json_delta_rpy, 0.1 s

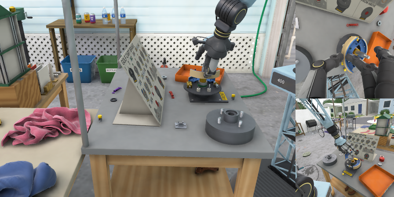R 495 -167 164, 1 -37 -93, -42 -85 33, 2, tips 0 -14 175, 30 95 176, 0 11 178, -30 95 176. Base. Camera 1135 708 555, -35 -83 -44, -92 39 -1

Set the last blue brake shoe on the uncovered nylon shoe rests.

{"arm": {"position": {"x": -0.5, "y": -1.0, "z": -6.1}, "grip": 0.00}}
